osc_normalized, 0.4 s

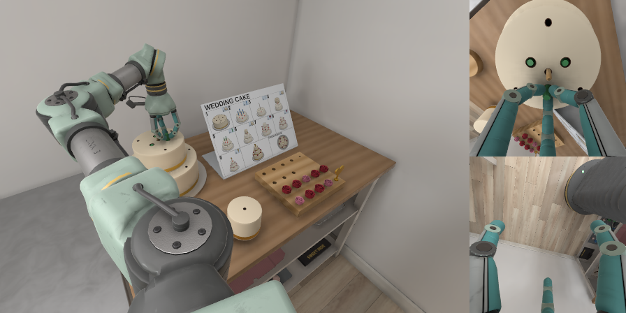R 385 -350 358, 0 0 -100, 0 100 0, 142, tips 0 -82 147, 71 41 147, -71 41 147. L 55 779 210, 0 0 -100, -24 97 0, 8, tips 0 11 146, 11 -6 146, -11 -6 146. Base. Head 70 37. Camera 52 84 611, 27 75 -60, 94 -34 0

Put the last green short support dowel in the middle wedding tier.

[0.000, 0.000, 0.000, 0.000, 0.000, 0.000, -1.00, 0.000, 0.000, 0.000, 0.000, 0.000, 0.000, 0.000, 0.000, 0.000, 0.001, 0.000, -0.009, 0.000, 0.000, 0.000, 1.00, 0.000, 0.000, 0.000, 0.000, 0.000, 0.000, 0.000, 0.000, 0.000, 0.000, 0.000, 0.000, 0.000, 0.000]
